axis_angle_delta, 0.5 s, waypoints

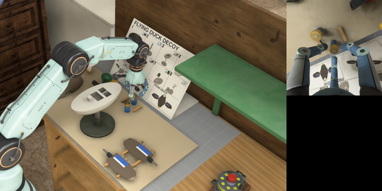R 598 16 64, 0 0 -100, 87 50 0, 40, tips 0 -28 147, 24 14 147, -24 14 147. Base. Camera -365 -949 1268, 54 52 -66, 72 -69 6

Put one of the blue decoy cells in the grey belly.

position: 0.0 0.0 -0.3; rotation: 0.05 -0.99 0.14 0.1; gripper: 3.1; thumb: 0.0 0.5 0.0; index: -0.4 -0.3 0.0; middle: 0.4 -0.3 0.0
base: 0.0 0.0 0.0
